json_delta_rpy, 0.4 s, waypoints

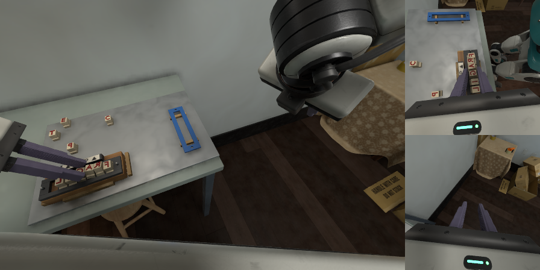R 420 -200 195, 48 -47 -74, -70 -72 0, 35. L 296 316 73, 12 -56 -82, -89 -42 15, 28. Base. Camera 143 4 443, 59 3 -80, 5 -100 0

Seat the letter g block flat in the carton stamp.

{"right": {"position": {"x": 0.1, "y": -0.1, "z": -0.1}}, "left": {"position": {"x": 0.3, "y": 0.0, "z": 0.2}, "rotation": {"roll": 0.1, "pitch": 0.0, "yaw": 0.0}, "grip": 0.00}}
